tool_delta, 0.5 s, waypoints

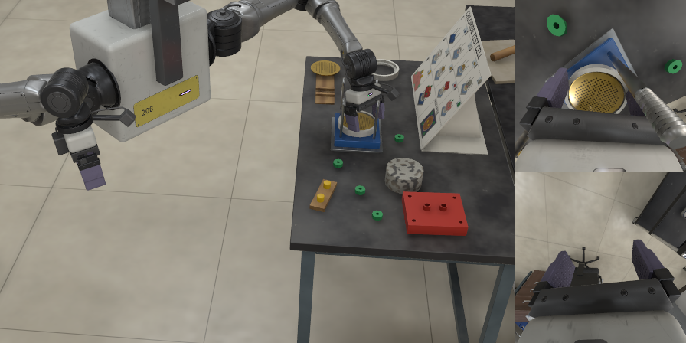R -334 908 1183, 14 99 -6, 37 -10 -92, 94. L 317 1214 1813, 16 97 -19, -77 0 -64, 94. Base. Camera 2088, 0 61 79, 100 0 0

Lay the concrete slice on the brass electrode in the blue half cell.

L504500499
